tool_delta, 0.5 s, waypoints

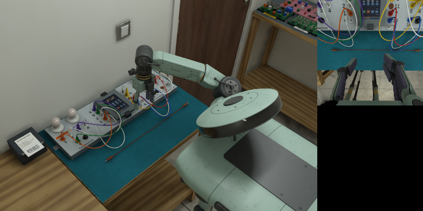R -20 1050 1081, 0 100 0, 71 0 71, 70. Base. Camera 2112, 3 70 71, 100 -5 0

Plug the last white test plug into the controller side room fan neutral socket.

done
